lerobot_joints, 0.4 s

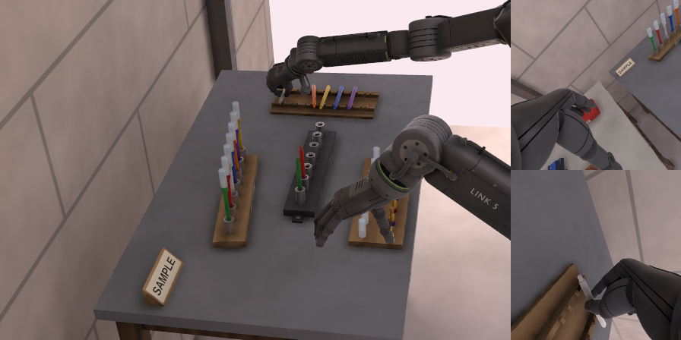R joints 55 35 -47 42 23 -47 6, 680 -475 835, -1 -50 -87, 100 -2 0, 0, tips 12 31 105, 13 48 106, 5 37 59, -8 33 53, -17 33 48. L joints -66 73 94 125 88 -81 18, 364 437 1117, 0 0 -100, -100 0 0, 81, tips 13 10 103, 18 -89 104, 3 -90 105, -11 -90 102, -24 -88 86. Torso joints 726. Base. Camera 217 1435 1929, 23 -80 -56, -97 -22 -9
{"right_j1.pos": 55.2, "right_j2.pos": 34.8, "right_j3.pos": -47.5, "right_j4.pos": 42.1, "right_j5.pos": 23.2, "right_j6.pos": -46.5, "right_j7.pos": 5.5, "right_grip.pos": 0, "right_thumb_x.pos": 12.3, "right_thumb_y.pos": 31.5, "right_thumb_z.pos": 104.8, "right_index_x.pos": 13.2, "right_index_y.pos": 48.4, "right_index_z.pos": 106.0, "right_middle_x.pos": 5.2, "right_middle_y.pos": 36.5, "right_middle_z.pos": 59.0, "right_ring_x.pos": -7.9, "right_ring_y.pos": 33.5, "right_ring_z.pos": 52.7, "right_little_x.pos": -17.4, "right_little_y.pos": 32.8, "right_little_z.pos": 47.6, "left_j1.pos": -66.0, "left_j2.pos": 72.8, "left_j3.pos": 93.8, "left_j4.pos": 125.2, "left_j5.pos": 88.2, "left_j6.pos": -80.7, "left_j7.pos": 18.3, "left_grip.pos": 100, "left_thumb_x.pos": 12.6, "left_thumb_y.pos": 10.4, "left_thumb_z.pos": 103.3, "left_index_x.pos": 17.7, "left_index_y.pos": -89.1, "left_index_z.pos": 104.2, "left_middle_x.pos": 3.4, "left_middle_y.pos": -89.6, "left_middle_z.pos": 105.2, "left_ring_x.pos": -10.5, "left_ring_y.pos": -90.1, "left_ring_z.pos": 102.1, "left_little_x.pos": -23.6, "left_little_y.pos": -87.9, "left_little_z.pos": 85.7, "t1.pos": 725.7, "forward.pos": 0.0, "left.pos": 0.0, "turn_left.pos": 0.0}

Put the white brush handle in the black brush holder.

{"right_j1.pos": 53.2, "right_j2.pos": 42.9, "right_j3.pos": -43.6, "right_j4.pos": 62.0, "right_j5.pos": 35.2, "right_j6.pos": -58.7, "right_j7.pos": 10.3, "right_grip.pos": 1, "right_thumb_x.pos": 13.2, "right_thumb_y.pos": 40.6, "right_thumb_z.pos": 102.2, "right_index_x.pos": 14.1, "right_index_y.pos": 39.6, "right_index_z.pos": 103.2, "right_middle_x.pos": 5.2, "right_middle_y.pos": 36.6, "right_middle_z.pos": 56.4, "right_ring_x.pos": -7.9, "right_ring_y.pos": 34.4, "right_ring_z.pos": 49.8, "right_little_x.pos": -17.7, "right_little_y.pos": 33.8, "right_little_z.pos": 45.7, "left_j1.pos": -66.0, "left_j2.pos": 72.8, "left_j3.pos": 93.8, "left_j4.pos": 125.2, "left_j5.pos": 88.2, "left_j6.pos": -80.8, "left_j7.pos": 18.3, "left_grip.pos": 100, "left_thumb_x.pos": 12.6, "left_thumb_y.pos": 10.4, "left_thumb_z.pos": 103.3, "left_index_x.pos": 17.7, "left_index_y.pos": -89.1, "left_index_z.pos": 104.2, "left_middle_x.pos": 3.4, "left_middle_y.pos": -89.6, "left_middle_z.pos": 105.2, "left_ring_x.pos": -10.5, "left_ring_y.pos": -90.1, "left_ring_z.pos": 102.1, "left_little_x.pos": -23.6, "left_little_y.pos": -87.9, "left_little_z.pos": 85.7, "t1.pos": 725.4, "forward.pos": 0.0, "left.pos": -0.1, "turn_left.pos": 0.0}
